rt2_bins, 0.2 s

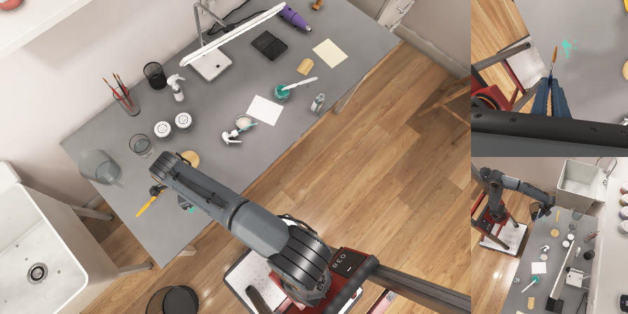R 532 77 882, -33 -6 -94, 81 -54 -25, 8. Camera 322 107 1906, 24 -22 -95, -69 -72 -1

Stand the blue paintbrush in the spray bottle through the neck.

0 120 98 139 150 128 111 244
